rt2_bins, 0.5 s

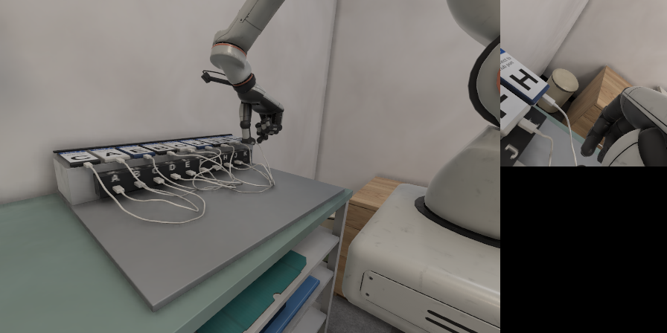R 599 -175 114, -2 -5 -100, -2 -100 5, 3, tips 24 49 155, 25 85 157, 9 61 105, -14 57 94, -31 55 85. Base. Camera 123 427 254, 62 -74 -27, -76 -65 5

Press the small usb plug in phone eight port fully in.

0 159 123 133 128 128 128 249 128 128 128 128 128 128 128 128 128 128 128 128 128 128 128 128 128 128
